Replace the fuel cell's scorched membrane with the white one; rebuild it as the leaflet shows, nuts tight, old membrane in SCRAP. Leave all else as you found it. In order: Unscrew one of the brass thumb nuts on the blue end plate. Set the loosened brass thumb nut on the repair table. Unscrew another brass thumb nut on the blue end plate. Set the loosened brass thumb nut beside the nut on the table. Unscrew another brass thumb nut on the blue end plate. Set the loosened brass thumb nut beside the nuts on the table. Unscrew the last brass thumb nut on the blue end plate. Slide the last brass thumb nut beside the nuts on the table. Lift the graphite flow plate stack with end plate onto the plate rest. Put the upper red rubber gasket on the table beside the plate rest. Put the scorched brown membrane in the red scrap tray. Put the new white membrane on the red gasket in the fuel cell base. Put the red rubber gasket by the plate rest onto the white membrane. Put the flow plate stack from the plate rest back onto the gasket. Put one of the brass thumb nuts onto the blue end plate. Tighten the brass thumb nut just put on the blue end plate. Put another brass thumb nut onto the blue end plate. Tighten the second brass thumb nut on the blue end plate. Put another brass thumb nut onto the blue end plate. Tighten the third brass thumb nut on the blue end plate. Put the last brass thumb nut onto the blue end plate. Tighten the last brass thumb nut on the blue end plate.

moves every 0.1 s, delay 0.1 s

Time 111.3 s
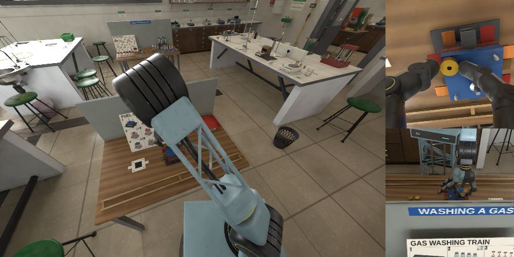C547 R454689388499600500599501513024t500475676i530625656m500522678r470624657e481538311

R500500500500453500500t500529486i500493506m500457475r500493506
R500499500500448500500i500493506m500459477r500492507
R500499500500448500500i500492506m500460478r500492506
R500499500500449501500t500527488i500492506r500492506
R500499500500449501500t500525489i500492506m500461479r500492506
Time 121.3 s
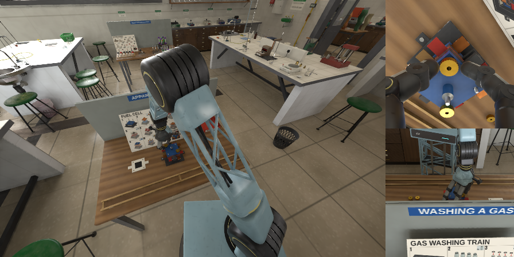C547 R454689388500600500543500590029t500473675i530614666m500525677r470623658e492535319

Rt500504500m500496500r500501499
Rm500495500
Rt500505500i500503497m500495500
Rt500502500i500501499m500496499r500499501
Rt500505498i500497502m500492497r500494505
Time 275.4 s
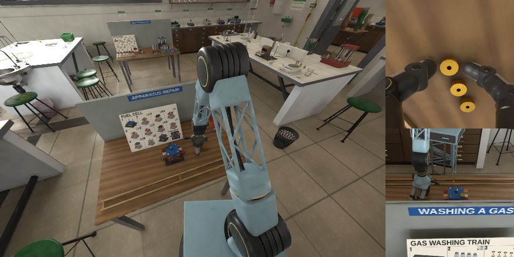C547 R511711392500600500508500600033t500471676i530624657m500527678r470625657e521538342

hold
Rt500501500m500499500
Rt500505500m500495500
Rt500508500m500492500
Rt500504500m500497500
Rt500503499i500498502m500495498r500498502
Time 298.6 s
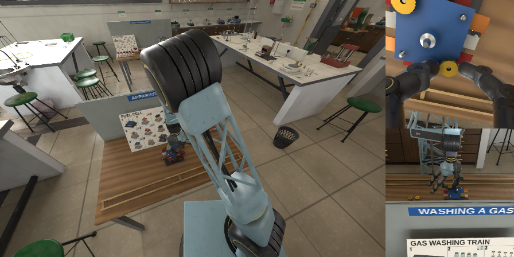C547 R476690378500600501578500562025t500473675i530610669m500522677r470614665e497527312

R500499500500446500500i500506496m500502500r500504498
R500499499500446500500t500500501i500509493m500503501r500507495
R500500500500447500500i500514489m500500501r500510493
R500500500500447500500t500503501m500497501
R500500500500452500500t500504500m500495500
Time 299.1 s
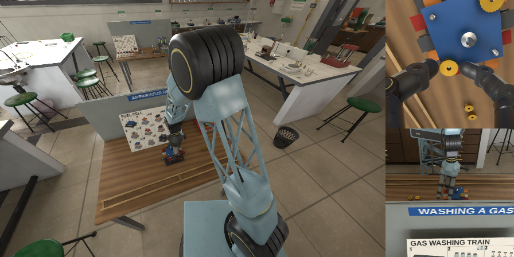C547 R475690378500600500489500599028t500473675i530616665m500524678r470620661e508526319

R500500500500471500500t500505500
R500500500500496500500t500504499m500494498r500500501
R500500500500525500500t500514495i500499501m500479491r500495505
R501500500499545500500t500523490i500495504m500466483r500493506
R500500500499553500500t500523490i500491507m500467483r500491507
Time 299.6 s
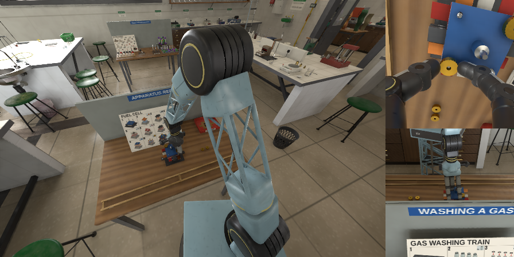C547 R475690378500600501460499591021t500475676i530622659m500519678r470624658e512526321

R500499500500555500500i500491507m500468484r500492506
R500499500500554500500t500521491i500492506m500469485r500492506
R500499500500554500500i500492505r500492505
R500499500500554500500t500520492i500493505m500470486r500492505e476503483
R500499500501553500500t500514495i500497502m500478491r500496503
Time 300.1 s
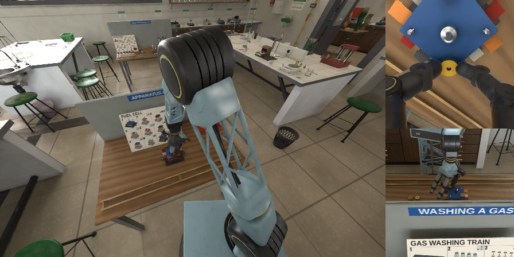C547 R476690378500600499547501588018t500477675i530612667m500518677r470612667e502527315

R500499500500552500500t500504499i500502499m500493498r500503498
R501500500500548500500t500499500i500504497m500500499r500505497
R501500500500529499500m500500499
R500500500500506499500t500499500m500500499
R500500501500479500500m500500499
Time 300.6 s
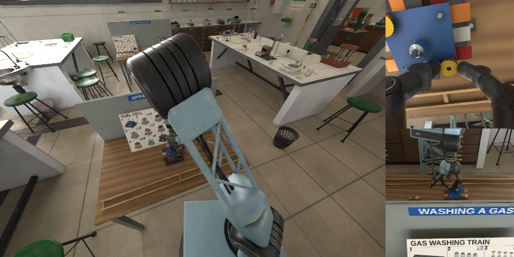C547 R476689378500600500599500513021t500476675i530610668m500520677r470611668e491529308

R500500500500459500500t500497500m500502500
R500499500501449500500
R500500500500446500500t500497499
R500500500500446500500t500499499i500502499m500502500r500502499
R500500500500446500500t500499500i500507495m500503501r500507495
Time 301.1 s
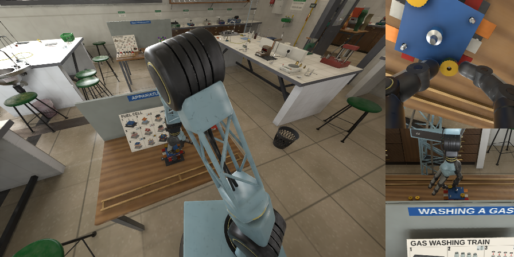C547 R476690378500600500567500574026t500473675i530611668m500522677r470612667e499527313

R500499499500446500500t500500501i500509493r500509493
R500499500500447500500t500499501i500510491m500500501r500510491
R500500500500447500500t500503501m500496501
R500500500500449500500t500504500m500495500
R500500500500466500500t500505500
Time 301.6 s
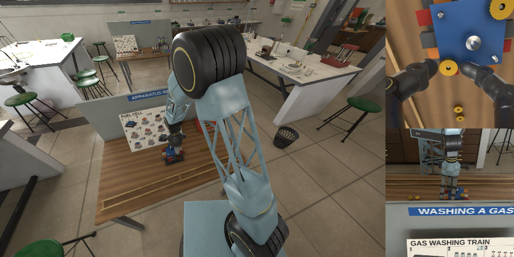C547 R475689378500600501473499596028t500472676i530619662m500524678r470621660e510526320

Rt500502500m500499500r500504496
Rt500509497i500504497m500485494r500503498
Rt500519492i500500499m500470486r500499500
R500500500499503500500t500524489i500496503m500463481r500495504
R501500500499520500500t500521491i500492506m500469484r500492506
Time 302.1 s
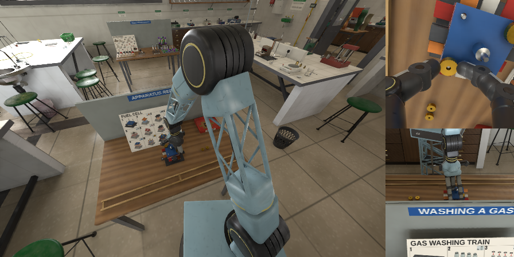C547 R475690378500600501446499584021t500475676i530621661m500519678r470621660e513526322

R501499500500541500500t500516494i500492506m500476490r500492506
R501499499500553500500i500492506r500492506
R500499500500555500500t500518493i500492505m500472487r500492505
R500500500500554500500t500520492i500492505m500469485r500492505
R500500500500554500500t500521492i500492505m500468484r500493504
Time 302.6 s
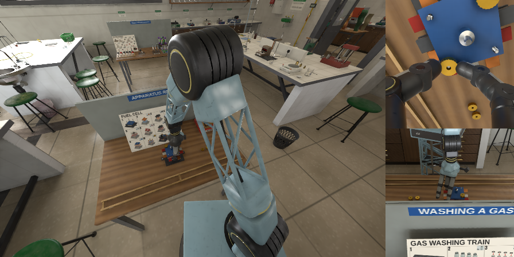C547 R476690378500600500514500599018t500477675i530610669m500518677r470610669e506526317

R500499500500553500500t500520492i500492505m500469485r500493504
R500499500500552500500t500517494i500495503m500473488
R500500500501551500500t500507498i500500499m500488496r500499500e477505484
R500500500501551500500t500499500i500505497m500500501r500504498
R500499500500536500500i500505497m500501500
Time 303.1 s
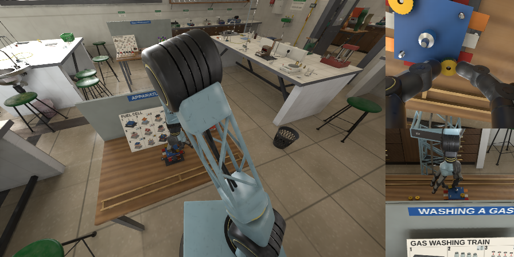C547 R476690378500600500590500543019t500476675i530600674m500518678r470601674e495528310

R500500501
R500500501500486500500t500499500m500500499
R500500500500463499500t500498499m500501499
R500500500500451499500t500497499m500502499
R500500500500447500500t500498500
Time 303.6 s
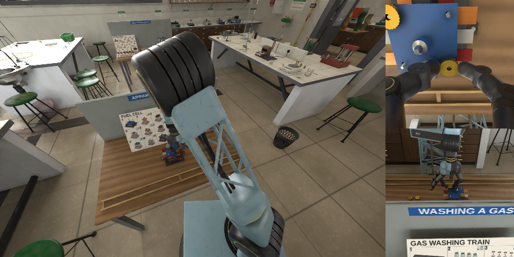C547 R476689378500600500593500537023t500475675i530605671m500521678r470605671e494528310

R500500500500446500500i500504498m500502500r500503498
R501499500500446500500t500501500
R500499500500446501500t500500501i500510493m500502501r500511492
R500500500500446501500t500498501i500516487r500517487
R500500500500447500500t500501501m500498501
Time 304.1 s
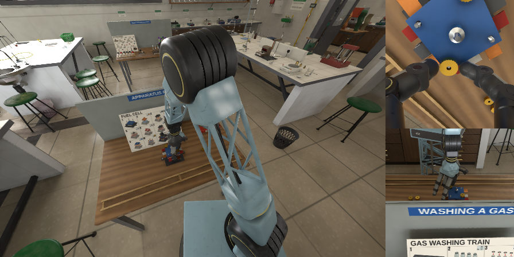C547 R476689378500600500519500598027t500473675i530610669m500524677r470609669e505526317

R500500500500447500500t500504500m500495500r500510492
R500500500500461500500
R501500500500483500500t500505500
R500500499500511500500t500503499i500500501m500495498r500499500
R500500500499536500500t500512496i500496503m500480492r500496503
